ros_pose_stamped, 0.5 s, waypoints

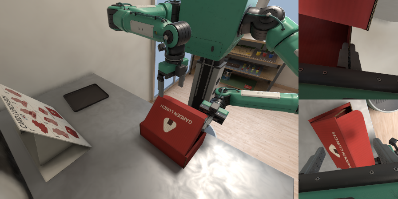R 521 84 245, -2 1 -100, -98 17 2, 102. L 512 247 126, 98 4 -19, -5 100 -6, 2. Base. Camera 940 350 570, -58 -54 -62, -68 73 0
right_pose: {position: {x: 0.5205, y: 0.0844, z: 0.2454}, orientation: {x: 0.643, y: -0.766, z: -0.010, w: 0.006}}
right_gripper: {position: 0.1016}
left_pose: {position: {x: 0.5120, y: 0.2469, z: 0.1264}, orientation: {x: -0.038, y: 0.769, z: -0.005, w: 0.638}}
left_gripper: {position: 0.0018}
base: {forward: 0.0000, left: 0.0000, turn_left: 0.000}

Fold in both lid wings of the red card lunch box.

right_pose: {position: {x: 0.5354, y: 0.1368, z: 0.1850}, orientation: {x: 0.700, y: -0.701, z: -0.094, w: 0.099}}
right_gripper: {position: 0.0876}
left_pose: {position: {x: 0.5153, y: 0.2477, z: 0.1261}, orientation: {x: -0.038, y: 0.769, z: -0.005, w: 0.638}}
left_gripper: {position: 0.0138}
